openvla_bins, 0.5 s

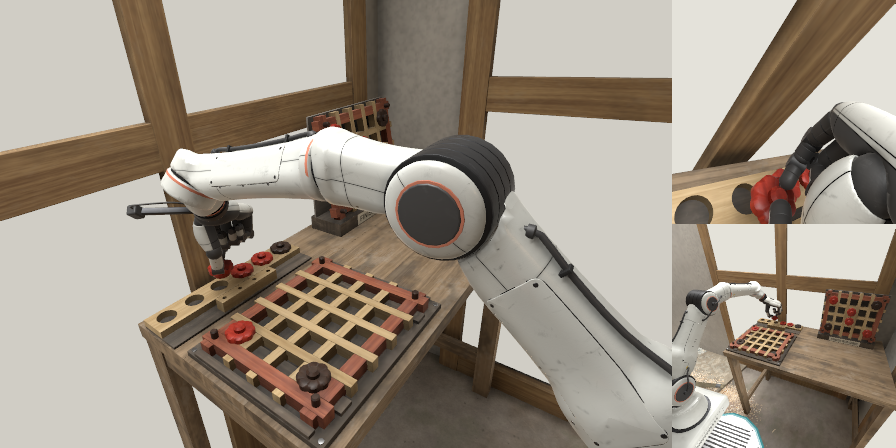R -250 88 853, 4 87 50, -12 -49 86, 4, tips 25 47 155, 26 82 157, 9 62 93, -14 59 83, -31 58 75. Base. Camera 524, -6 -90 -44

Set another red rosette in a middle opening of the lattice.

205 142 83 127 127 132 0 128 129 127 128 127 128 128 129 127 128 128 127 128 129 127 128 128 128
